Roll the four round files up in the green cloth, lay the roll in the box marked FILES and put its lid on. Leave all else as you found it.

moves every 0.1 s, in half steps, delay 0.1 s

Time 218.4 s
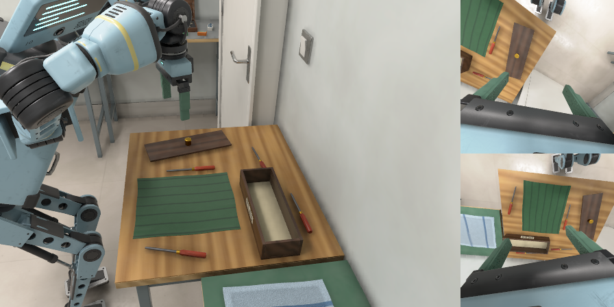C536 R470608444500600499454501589110e415574395 L448609550501600500455500589110e390589592

B520468461
B522465457
B523464455
B523463455
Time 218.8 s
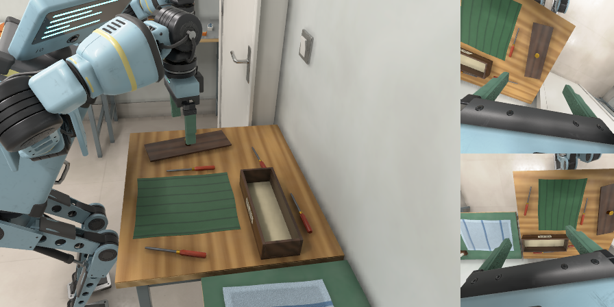C536 R477608420500600500465500594110e417575378 L468609528501600500466500594110e414589577

B522464457
B521466459
B519470463
B516474468
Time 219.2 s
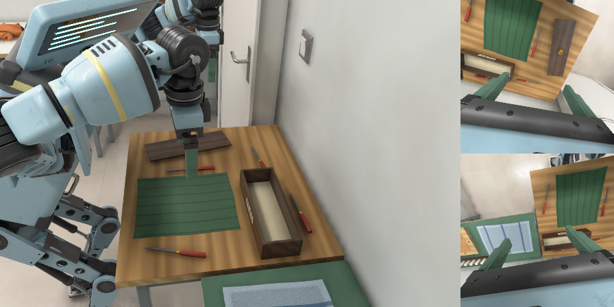C536 R481608390500600500479500598110e415575355 L488609498500600500479500598110e444589552

B513479474
B510484480
B507491488
hold
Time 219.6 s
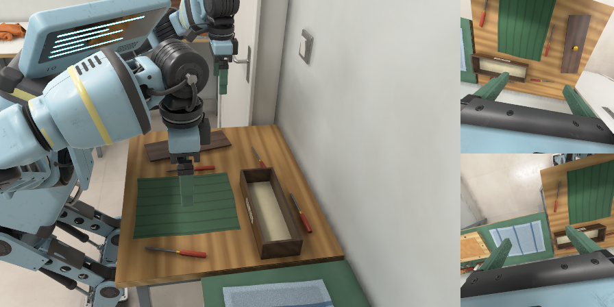C536 R482608376500600500485500599110e414575346 L495609484501600500485500599110e455589541

hold
hold
hold
hold
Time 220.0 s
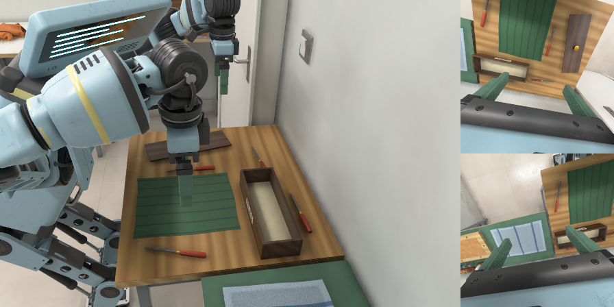C536 R481608377500600500485500599110e414574346 L495609485501600500485500599110e455589541

hold
hold
hold
hold
R498504498500502500489 L500504500500504500496
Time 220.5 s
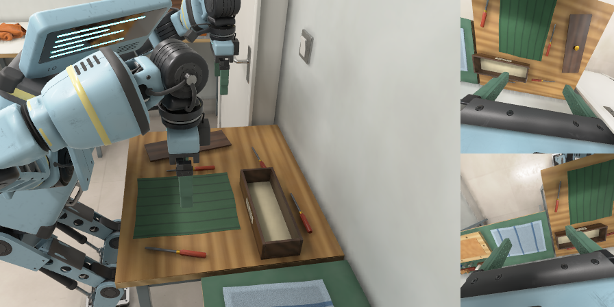C536 R482608377500600500485500599110e414574346 L495609485501600500485500599110e455589541

R493520493500516500500 L497520504500522500500e499500516
R484540487498532500478 L495540507500546500489e496498530
R470564476498542500500 L492558509500570500500e496504540
R459582468498542500485 L490572510500586500493e497510544
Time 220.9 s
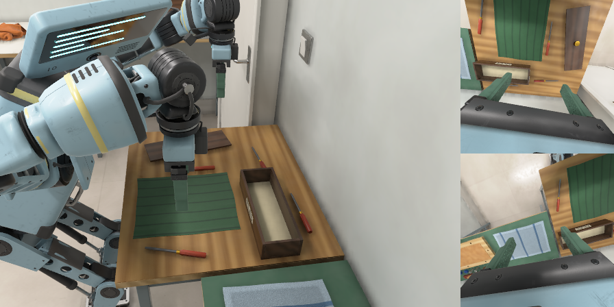C536 R480612375500600499496501600085e412577344 L494613485501600500502500600098e455589544

R453586468498512500500e455566457 L488578512500592500500e502522543
R450584474500478500493e445556467 L488580512500592500492e509538538
R456582487500442498500e455560471 L487578514500592500500e514550533
R467582502502416498495e473568470 L489578514500596500492e514554531
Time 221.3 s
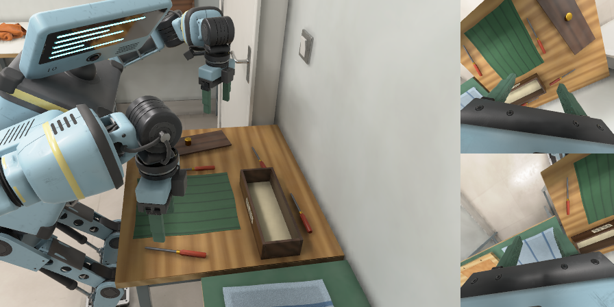C536 R471630369501600498506502600063e402589335 L492629487501600500563499578083e455594553

R487582516502402500500 L489580512500596500500e511554529
R503580527502400502496 L489580512500594500493e509556526
R515578538501400504500 L489582514500594500500e508554522
R522572545502400502497 L489582514500596500493
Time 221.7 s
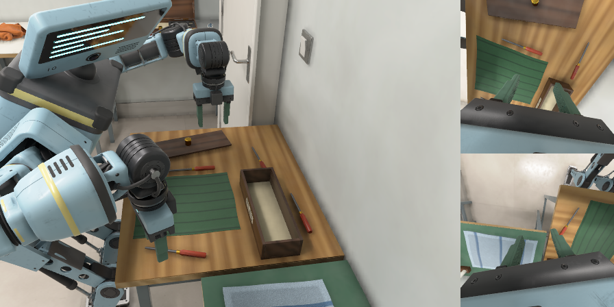C536 R467648372501600501442500581054e401603330 L489646490501600500598499519068e458606560

R523566547502400500500 L488582512500596500500
R523558547500400500500 L488580512500596500492
R523550547500400498500 L488580512502596500500e499546516
R523546549500400498496 L489582514500594500493e497540516
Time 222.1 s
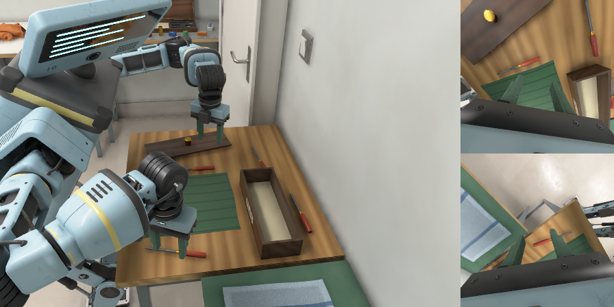C536 R471662382499600502402498520051e416619329 L487664493501600500587499450053e458618565

R521540549500400498500 L489580514500594500500
R523538549500398498500e560570528 L488580512500590500500
R523540549498400498500e550534524 L490570508500568500500
R521542549498400498500e550526528 L495554505500540500500
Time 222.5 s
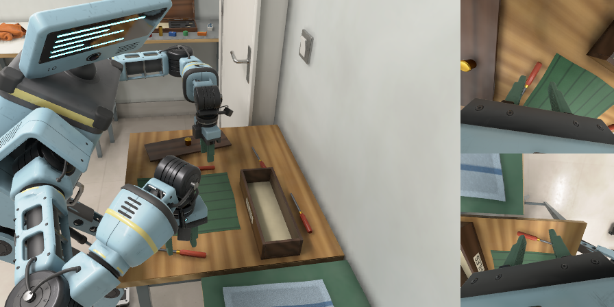C536 R476672394499600502420500440047e433640335 L484684496500600500529500404046e457629569

R519552547498404498500 L497530504500518500500
R518562544500412498497 L500510500500504500497
R512560533500434498500 L500500500500500500497
R507550518500460500500
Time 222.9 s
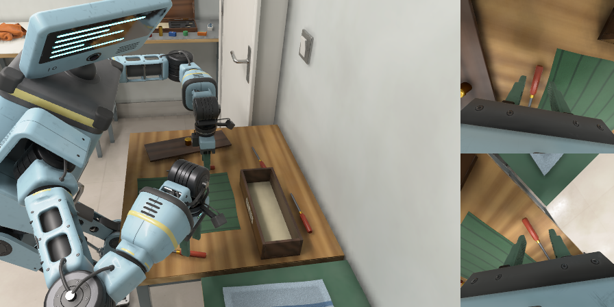C536 R480684404500600500474500403044e440649341 L484689496500600500517500401043e457631569

R503532507500482500500
R502512502500494498500
hold
R500500500
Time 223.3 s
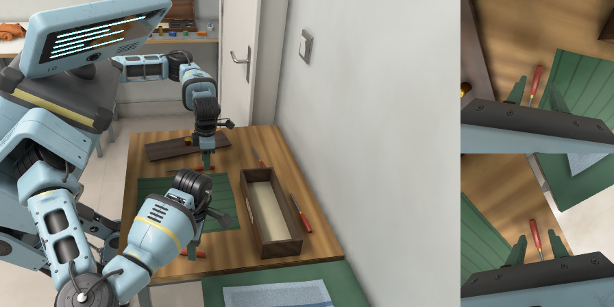C536 R481689405500600500487500401044e440650341 L484689496500600500517500401043e457631569

hold
hold
R497510506500502500495 L498510500500500500494
R492520509500502500486 L496518499500500500487
R495526507 L494524501
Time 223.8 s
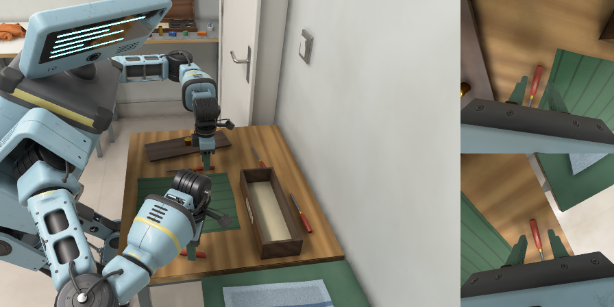C536 R480692406500600500486500401030e440651342 L483691496500600500517500401030e457632569

R497526504 L494522501
R500518500 L496514501
L500504500
hold
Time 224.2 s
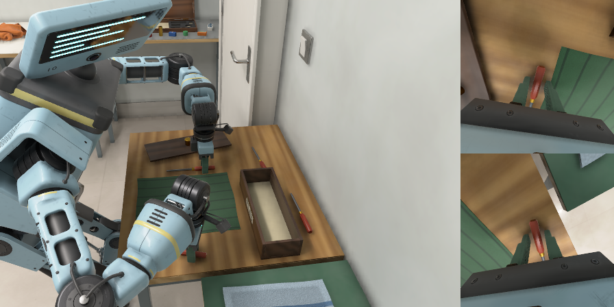C536 R480695406500600500486500401030e440652342 L483694497500600500517500401030e456634569

R500500500500500500470 L500500500500500500470
hold
hold
hold
hold
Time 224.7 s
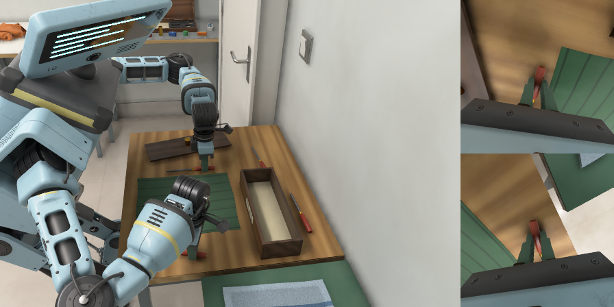C536 R480695406500600500486500401013e440652342 L483694497500600500517500401014e456634569

hold
L499478496500494500500
L496458487500482500500
L487458465500450500500
L476472444500418500500e519484455
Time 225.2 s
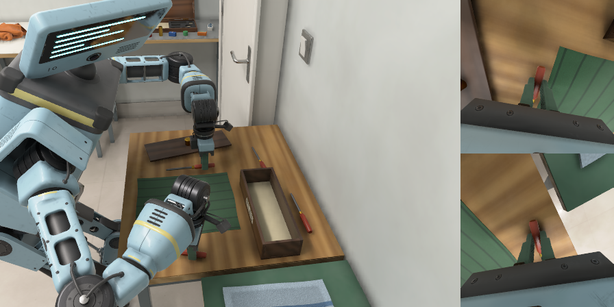C536 R480695406500600500486500401013e440652342 L482688495500600500527500404014e457631567

L472484433500404500500
L472492435500402500500
L472496433500400500500
L472498433500398500500e514502440
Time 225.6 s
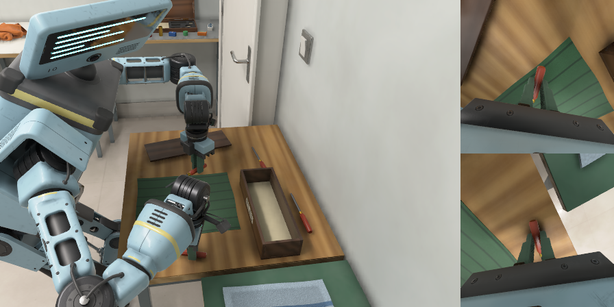C536 R480695406500600500486500401013e440653342 L477686483500600500577500436014e461631559

L472508435500402500500e511504443
L475522442500410500500
L481536462500438502500
L493542482500470500510
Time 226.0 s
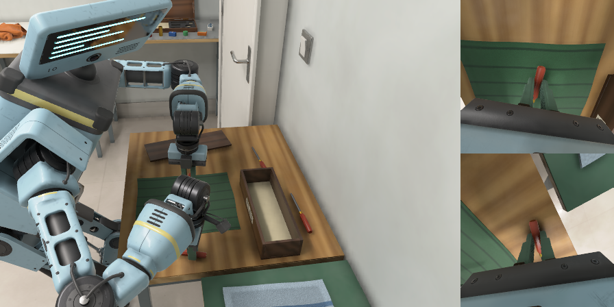C536 R480695406500600500486500401013e440653342 L471689468500600500600500508014e463634544

L499530496500492500508
hold
L500500500498500500500
hold
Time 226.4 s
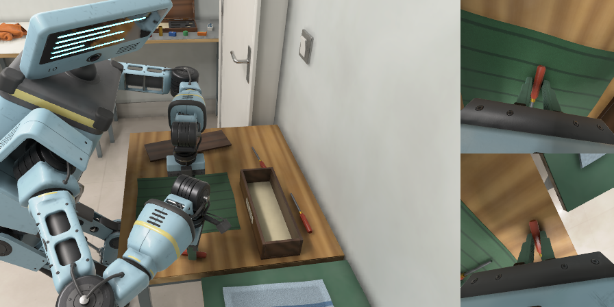C536 R480695406500600500486500401013e440653342 L470694467500600500599500515022e463636544

hold
hold
hold
R500480502500502500500 L502478502
R500462512500510500500 L507454503500500500503
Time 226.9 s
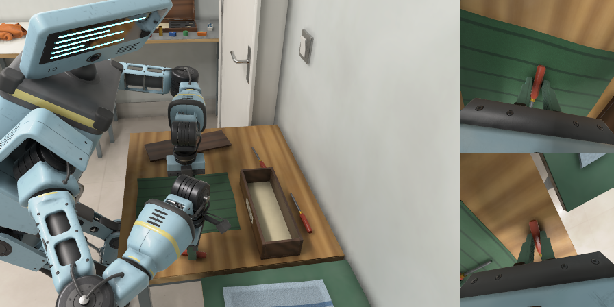C536 R480695406500600500486500401013e440652342 L470693467500600500599500515022e463636544

R500460541500538500500e541498528 L529438516499498496500
R500470571500568500500e565496545 L553440529495496493503
R501482588498584500500e576508562 L578464540493496493500
R502492592500588500500 L591494546493496493504
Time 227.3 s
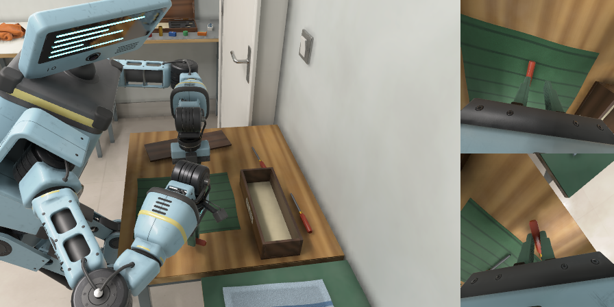C536 R480688415500600500460501408013e448652347 L476682470503600498599497517028e463630547

R502496592500590500500 L596506549494494491500
R501496590500588500500e560516581 L594508549492494488504e491502535
R500508584500580500500e551488563 L594510549492494488500e494502531
R502524572500570498500e542474545 L598510552492494488504e493506525
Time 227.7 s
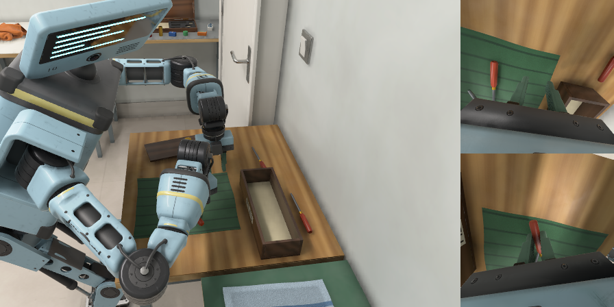C536 R480687436500600500409500458013e465656367 L499682481510599492597491521036e461630557

R501536545502546498500e524478521 L598512550492494490500e493512515
R500540518502522500510e508484502 L600510550490494490503e496510511
R500528502502506500508e499492494 L597510547490494490500
L594510549492494488500
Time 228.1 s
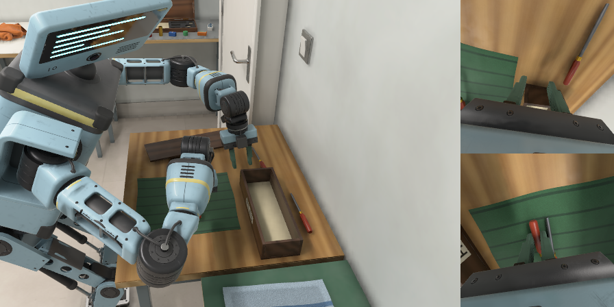C536 R480693445500600500401500484017e468653370 L517684491517598487596487526043e460632559

R500500500500500500500 L575518535494496491500
L553526519
L527522505498500498500
R500500498
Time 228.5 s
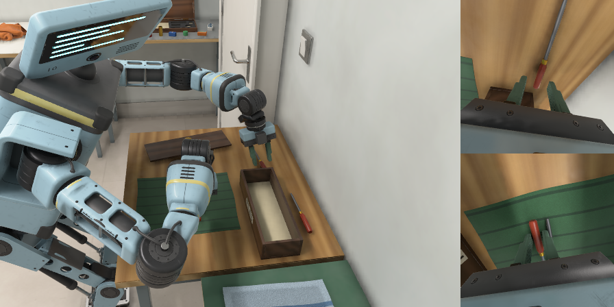C536 R480695445500600500401500485021e468652370 L534688499523596483594483529043e461636556

hold
hold
R500480500e506478499
R504458499e513458498
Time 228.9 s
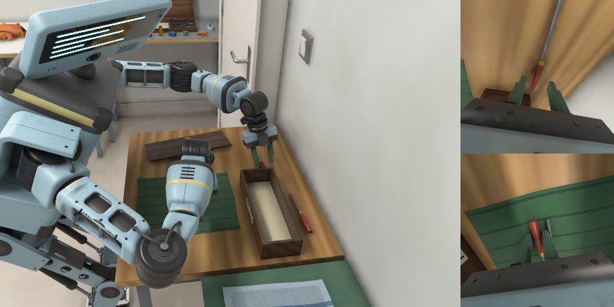C536 R480694445500600500401500485021e468651370 L535688499523596483594482529043e461636556

R523436496500500498500e515446497
R542428494500500498500e515436497 L500502500
R569440491501500496500e513442498
R590464489501498494503
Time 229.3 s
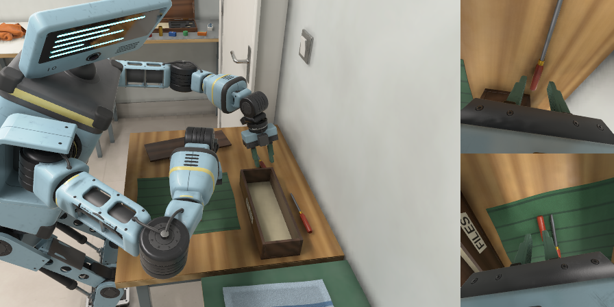C536 R487681444502600500401502485021e471638369 L535688499523596483594482529043e461636556

R600478487502498492500
R602482487502498492500
R603482485502498492500
R602482487502498492503
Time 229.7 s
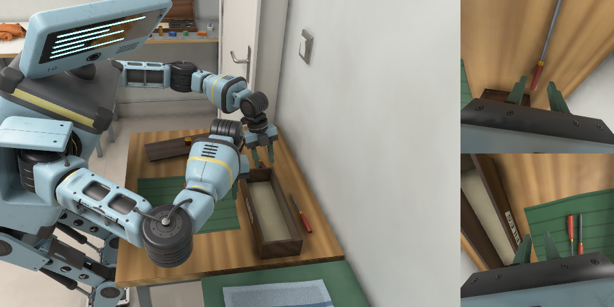C536 R508676441506600501402506483024e473636372 L535688499523596483594482529043e461636556

R605484486500498492500
R605486486500498492500e516480532
R604484488502498490500e517478536
R602482487502498490503e518480542
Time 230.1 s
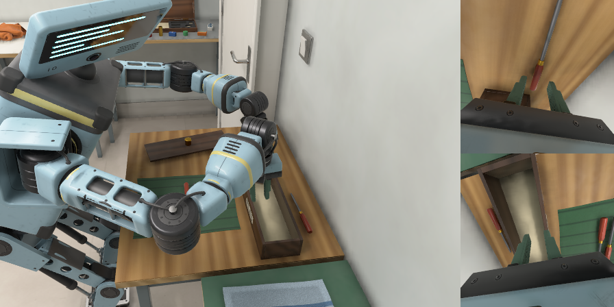C536 R527673439510599502402510482027e476633377 L535688499523596483594482529043e461636556

R600488487500500492500e519482551
R598496487500500492500 L500502500500500500492
R587518491500498492500 L501508496500498500500
R573540492502498492500 L501514494498498500487
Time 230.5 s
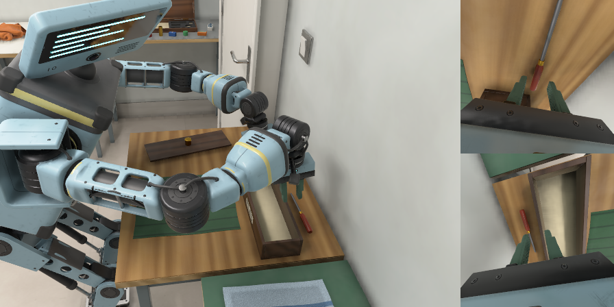C536 R551671435516599503403516481030e481629391 L535689499523596483594482529035e461636556

R548562495 L501520494
R525570497 L503518496500498500475
R510566500498500498500 L501512496
R504550501
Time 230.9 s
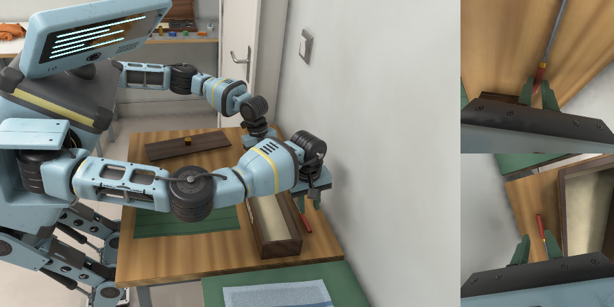C536 R560682435518598503404518481030e482633397 L535692498524596483594482530015e461638555

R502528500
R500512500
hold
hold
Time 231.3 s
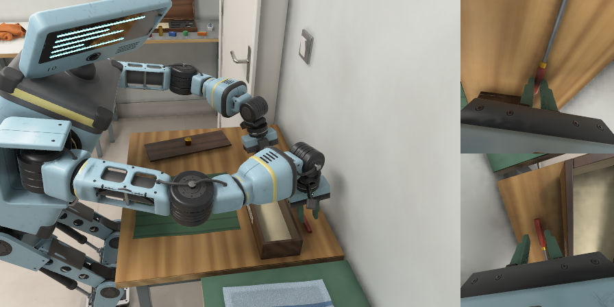C536 R560689435519598503404519481030e481636397 L535692498524596483593482531014e461638555

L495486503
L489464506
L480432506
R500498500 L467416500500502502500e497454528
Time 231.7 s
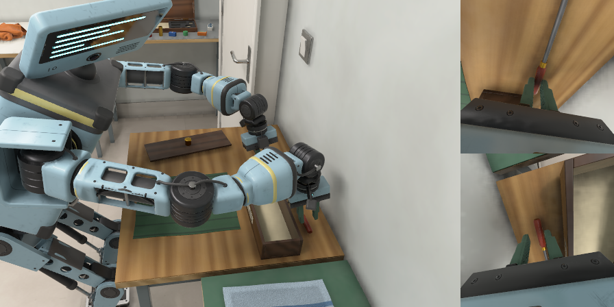C536 R560689435519598503404519481030e481636397 L534689499524596483593482531014e461636556

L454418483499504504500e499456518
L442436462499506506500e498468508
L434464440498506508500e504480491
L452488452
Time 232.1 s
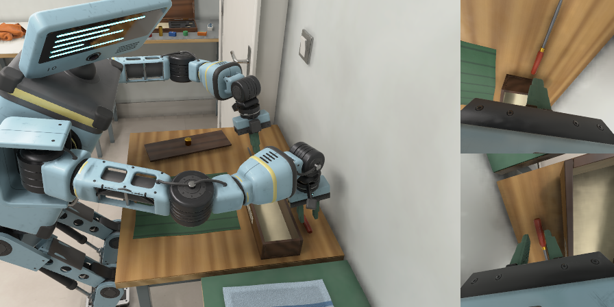C536 R560689435519598503404519481030e481636397 L525673495522596482595484529000e460628561

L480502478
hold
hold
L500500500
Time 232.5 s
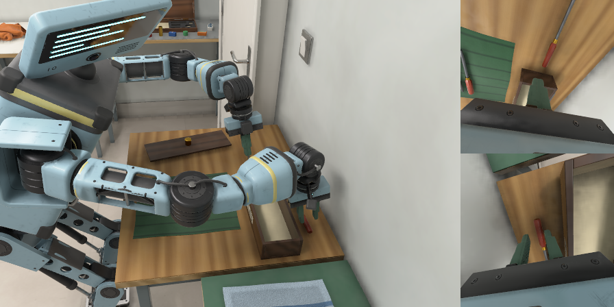C536 R560689435519598503404519481030e481636397 L518671489519596481595486527000e460627559

R497506504500500500479 L503506505502502502528
R494518509500498500500 L511520514501504506500
R494528511500496500495 L521542529501506515533
R501530506 L531560541502508521500
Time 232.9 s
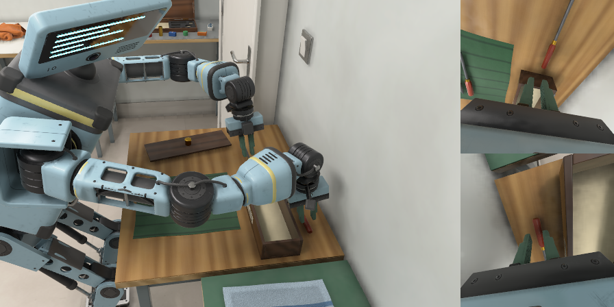C536 R559691436519598503404519480010e481638397 L520674491515597481596490525029e461629558

R504524503500500500491 L530564536502508519508
L520556522502506511500
L509538508503504505500
L504518503502502502500
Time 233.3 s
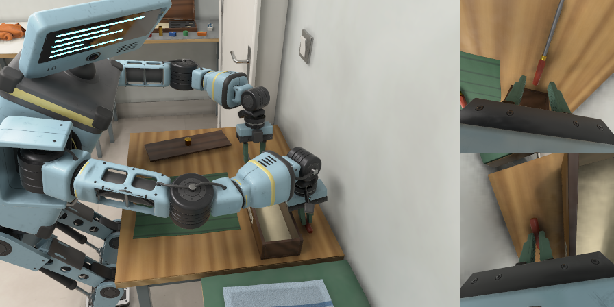C536 R560694436520598503404520479009e481639398 L525686497503598482598500520045e462635553

hold
hold
hold
hold
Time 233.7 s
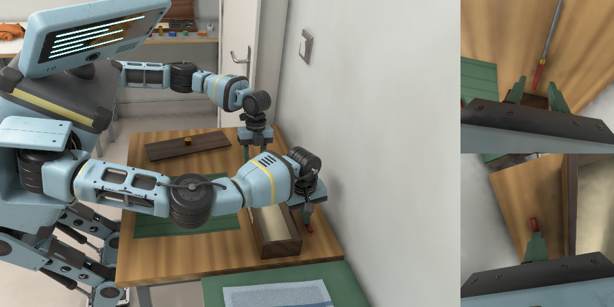C536 R559693437520598504404520479000e481639398 L525687497503598483598501520045e462635553

hold
hold
hold
L504502499
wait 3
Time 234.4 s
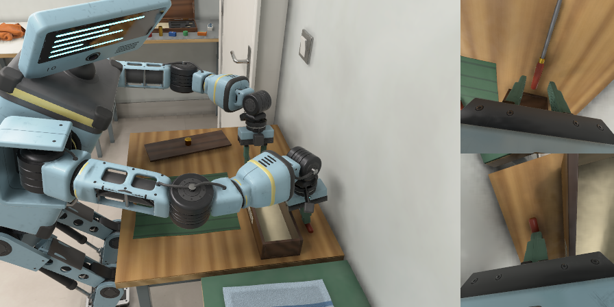C536 R559693437520598504404520479000e481639398 L525687497503598483598501520045e462635552

R502502500500500500500
hold
hold
hold
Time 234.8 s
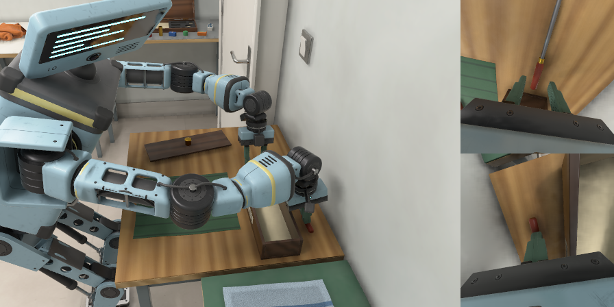C536 R560693437520598504404520479000e481639398 L526687497503598483598501520045e462635552

hold
R500500500
hold
hold
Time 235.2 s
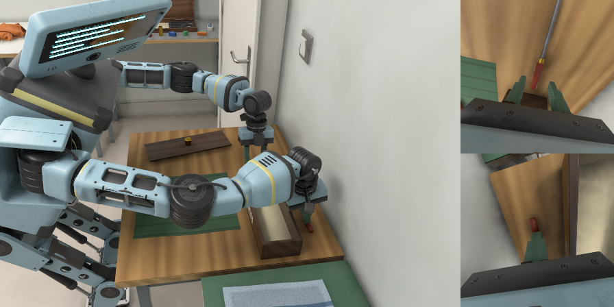C536 R560693437520598504404520479000e481639398 L526687497503598483598501520045e462635552

hold
R500500500500500500530
hold
hold
hold
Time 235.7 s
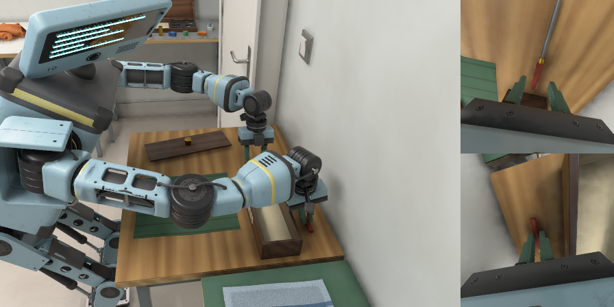C536 R560693437520598504404520479025e481639398 L526687497503598483598501520045e462635552

hold
R496496499498500502500
R494490497
R494482499
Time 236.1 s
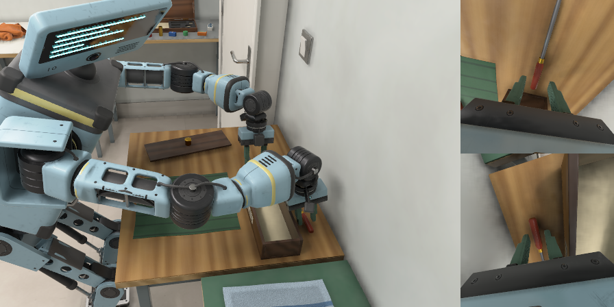C536 R559693436519598503404519479030e481638397 L526687497503598483598501520045e462635552

R494478499500500500503
R496484499
hold
hold
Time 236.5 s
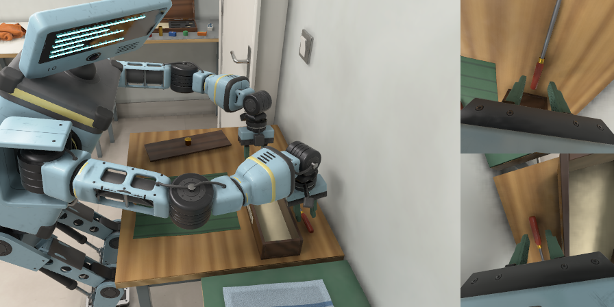C536 R558689436519598503404519479033e481637396 L526687497503598483598501520045e462635552

hold
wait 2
R506512501500500500497 L500512498500500500493
R511524504 L501524496500500500486
R511530504500498500496 L499530496500502500500
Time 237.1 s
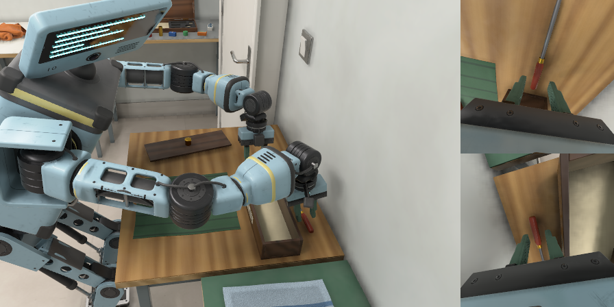C536 R559691436519598503404519479030e481638398 L526689497503598483598501520035e462636552

R510528502 L498526498
R504518501 L498516498
hold
hold
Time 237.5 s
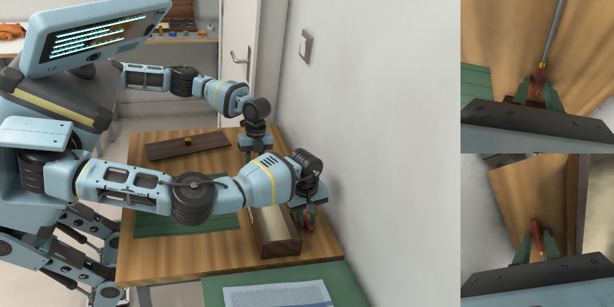C536 R561695437519598503404519478026e481639400 L525693496503598483598501519031e462638551

R500500498500500500474 L500500500500500500470
hold
R500500500
hold
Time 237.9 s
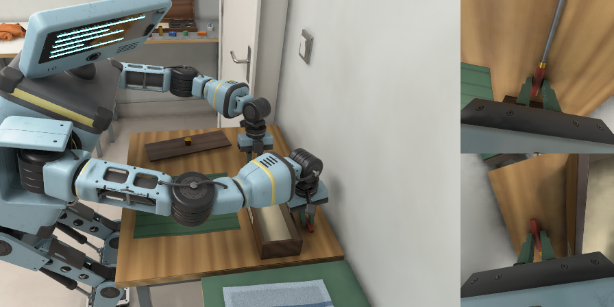C536 R560695437519598503404519478014e481639400 L525693496503598483598501519014e462638551

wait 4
L498500500
hold
L500500502
hold
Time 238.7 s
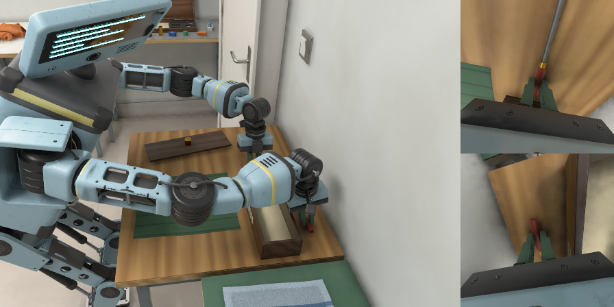C536 R560695437519598503404519478013e481639400 L525693496503598483598501519014e461638552

hold
L499476504
L498450508
L493420505
